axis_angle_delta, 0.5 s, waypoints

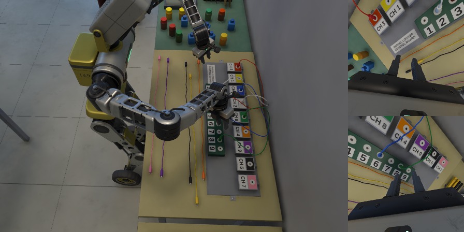R 541 -163 161, 25 -16 -95, 73 -61 30, 30. L 447 231 162, 20 17 -96, -67 -69 -27, 30. Base. Camera 381 -786 1205, -5 52 -85, 99 11 0

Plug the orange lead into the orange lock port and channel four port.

right position: -5.0 -12.6 -5.0; rotation: -0.69 0.49 0.53 32.9
left position: -2.3 7.2 -4.9; rotation: 0.64 0.56 -0.52 31.6
base: 0.0 0.0 0.0
